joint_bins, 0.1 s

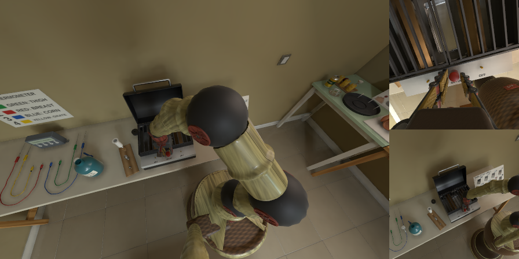R joints -33 -6 49 102 0 35 49, 397 237 165, 0 0 -100, -28 -96 0, 33. Torso joints 328. Base. Camera 41 173 945, 51 -17 -85, -31 -95 0

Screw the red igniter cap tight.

128 127 127 128 128 130 114 65 128 128 128 128
